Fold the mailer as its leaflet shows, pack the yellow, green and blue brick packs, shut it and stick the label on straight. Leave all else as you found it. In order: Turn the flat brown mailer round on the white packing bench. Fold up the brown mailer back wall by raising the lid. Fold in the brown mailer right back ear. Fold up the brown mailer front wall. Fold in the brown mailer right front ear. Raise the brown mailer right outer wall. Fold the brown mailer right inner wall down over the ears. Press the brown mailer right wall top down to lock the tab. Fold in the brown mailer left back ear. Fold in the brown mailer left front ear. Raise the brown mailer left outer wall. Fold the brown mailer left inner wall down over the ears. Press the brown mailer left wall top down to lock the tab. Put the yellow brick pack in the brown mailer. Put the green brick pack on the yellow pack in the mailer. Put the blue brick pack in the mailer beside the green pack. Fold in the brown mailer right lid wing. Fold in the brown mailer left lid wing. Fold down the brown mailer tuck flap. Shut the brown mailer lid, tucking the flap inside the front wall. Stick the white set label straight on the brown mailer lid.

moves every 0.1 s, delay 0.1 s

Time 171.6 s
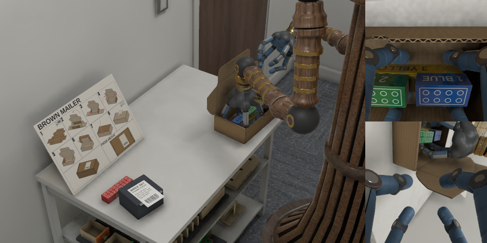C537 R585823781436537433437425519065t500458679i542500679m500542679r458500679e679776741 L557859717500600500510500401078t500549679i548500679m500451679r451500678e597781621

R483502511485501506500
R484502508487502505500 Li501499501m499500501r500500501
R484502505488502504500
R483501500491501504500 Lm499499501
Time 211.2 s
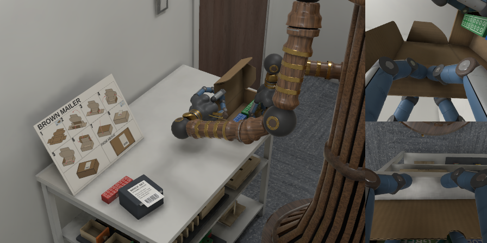C537 R585858721500600500402500480069t500457679i544500679m500545679r455499679e689784706 L532824720554503584569556454008t500514673i515504672m499487673r486498673e576778614

R502475500502499502500m501500500
R501466500504499505500m500498499r503502499
R501463499506499509500m499497499r504503499 Li481489487r522515484
R501461499508500511500r504503499
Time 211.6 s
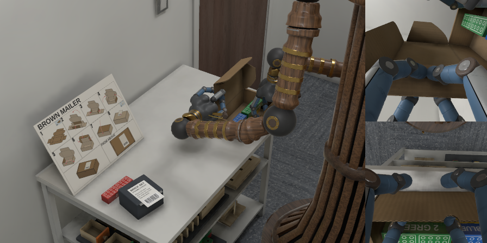C537 R586847721494600504403495478070t500457679i544500679m501546680r453497680e694785702 L532824720554503584569556454008t500514673i514504672m499487673r486498673e576778614

R494467503507500511500
R481479511506500508500 L501503499i481488486r522516483
R472491518504500505500
R468499520502500503500
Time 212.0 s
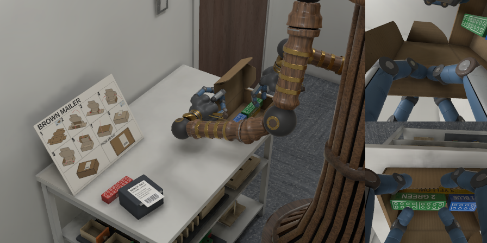C537 R580835724480597513404483477068t500456679i544500679m500544679r456500679e694785703 L532824720554503584569556454008t500514673i514504672m499487673r486499673e576778614

R473508517500500501500 Lr522518483
R481517512498500498500
R490517507497500496500 Lt499486491i481487486m502518489
R497508503
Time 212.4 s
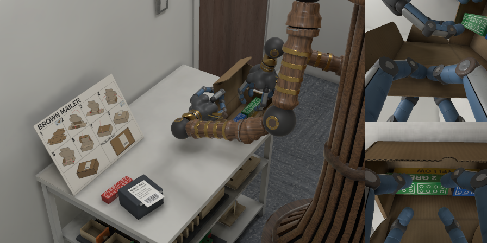C537 R569841731482598512404485477068t500456679i544500679m500544679r456500679e684783710 L532824720554503584569556454008t500514673i514504672m499487673r486499673e576778614

hold
hold
hold
R498507503499500498500
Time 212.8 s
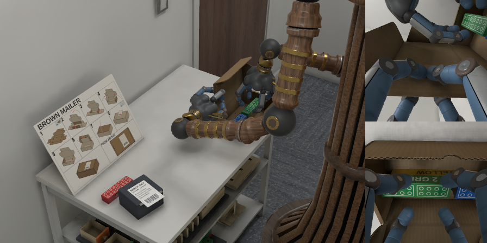C537 R568842731483598511404486477068t500456679i544500679m500544679r456500679e683783710 L532824720554503584569556454008t500514673i514503672m499486674r486499673e576778614

R496514505497501496500 Lt499486491i481486486m503518488
R497515504497501495500
R499513502497500496500
R500512501497500497500
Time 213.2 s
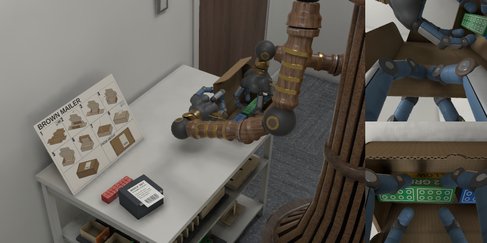C537 R567848733489599507403491478068t500456679i544500679m500544679r456500679e678782714 L532824720554503584569556454008t500514673i514503672m499486674r486499673e576778614

R500510501498500497500
R501505500 Lt499486491i480485486
hold
Rt500503500i498500501m500496500r503500500
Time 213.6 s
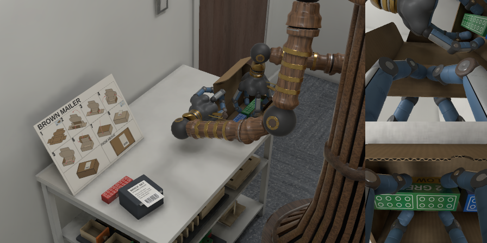C537 R567851733492600505403494479068t500456679i544500679m500544679r456500679e676781715 L532824720554503584569556454008t500514673i514503672m499486674r486499673e576778614

Rt500508500i492500501m500491500r509500500
Rt500512500i488500500m500487500r512500500
Rt500505500i494500499m500495499r505500499
Rt500502498i496500497m501495497r504500497 Lt499487491i480484485
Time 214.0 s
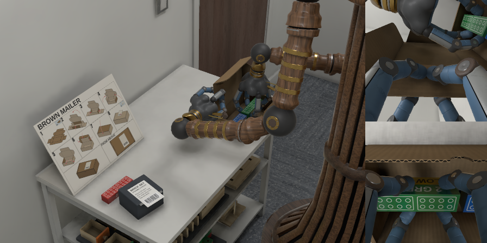C537 R567851733492600505403493479053t500464680i537500680m499537680r463500680e676781715 L532824720554503584569556454008t500514673i514503672m499486674r486499673e576778614

Rt500504497i492500496m501491495r509499495
Rt500507496i490501495m501489495r511499495
Ri491502496m501491496
Rr508498497
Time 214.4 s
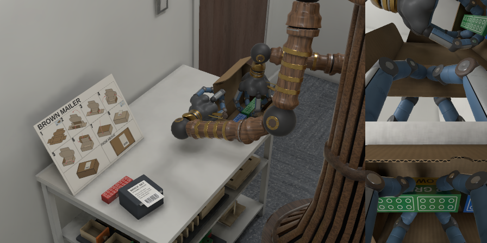C537 R567851733492600505403493479051t500464678i536499678m499535678r465501677e676781715 L532824720554503584569556454008t500514673i514503672m499486674r486499673e576778614

Ri492502497m502492497r508497497
hold
Rr508496497
R500498499 Lt499487491i480483485m504518488
R499497498
R498498496
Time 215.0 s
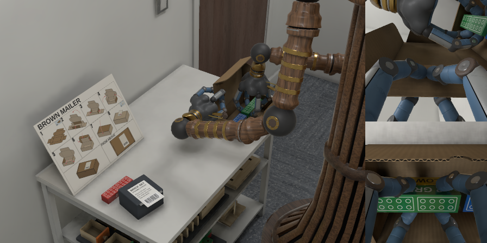C537 R567850733492600505403493479050t500464678i535499677m499534677r465501677e675781715 L532824720554503584569556454008t500514673i514503672m499486674r486498673e576778614

R497499496i493503497m503493497r508496497
R497500496
R498501497t500505498i494503498m502494498r506496498
Rt500502499i498501499m501498499r502499499 Lt499487491i480482484r522519483
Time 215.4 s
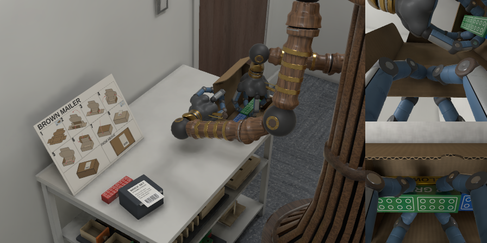C537 R565851731492600505403494479051t500464678i535499677m499534677r465501677e674781715 L532824720554503584569556454008t500514673i514503672m499486674r486498673e576778614

R501500500t500499500i501500500m500501500r499500500
Rt500499500i501500500m500501500r499500500
Rt500498500i502500500m500502500r498499500
Rt500498500i503500500m501502500r498499500
Rt500497500m501503500r497499500
